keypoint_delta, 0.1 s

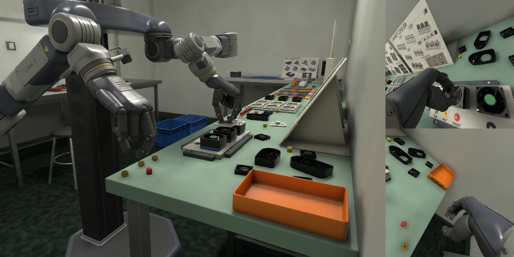R -111 168 484, 0 100 0, 88 0 -47, 23, tips 15 28 124, 24 66 126, 6 66 125, -10 40 66, -22 39 59. L 104 184 806, 0 100 0, -100 0 -6, 10, tips 15 -33 124, 24 -57 125, 7 -59 125, -10 -43 56, -22 -42 51. Base. Camera 267, 0 26 97, 100 0 0

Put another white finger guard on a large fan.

R500500500496500502504500498t500500500i500500500m500500500r500500500l500500501 L499504501512500501492500501t501490497i499504498m500505498r500500500l501500501 B500500500
